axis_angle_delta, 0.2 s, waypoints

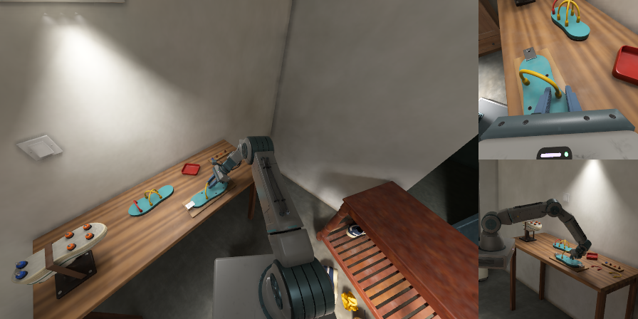R 597 283 54, -26 70 -67, 94 34 -1, 28. Base. Camera 6 145 825, 72 -5 -70, -7 -100 0

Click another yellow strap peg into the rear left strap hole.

position: -0.1 -1.0 1.3; rotation: -0.73 0.57 0.38 0.1
